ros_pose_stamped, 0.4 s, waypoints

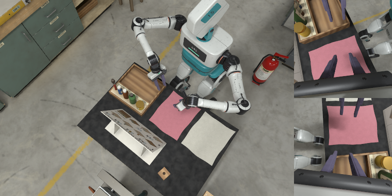R 436 -18 117, 2 34 -94, 100 -6 0, 45. L 445 158 118, -3 -42 -91, -100 6 0, 45. Base. Camera 990 551 1698, -24 -33 -91, -74 67 -5
right_pose: {position: {x: 0.4361, y: -0.0176, z: 0.1172}, orientation: {x: -0.716, y: -0.676, z: -0.125, w: 0.120}}
right_gripper: {position: 0.0448}
left_pose: {position: {x: 0.4453, y: 0.1584, z: 0.1175}, orientation: {x: 0.669, y: -0.711, z: 0.148, w: 0.158}}
left_gripper: {position: 0.0453}
base: {forward: 0.0000, left: 0.0000, turn_left: 0.000}

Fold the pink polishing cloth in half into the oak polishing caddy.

right_pose: {position: {x: 0.4357, y: -0.0202, z: 0.1178}, orientation: {x: -0.719, y: -0.673, z: -0.126, w: 0.119}}
left_pose: {position: {x: 0.4455, y: 0.1563, z: 0.1182}, orientation: {x: 0.669, y: -0.711, z: 0.147, w: 0.158}}
base: {forward: 0.0042, left: 0.0001, turn_left: 0.051}
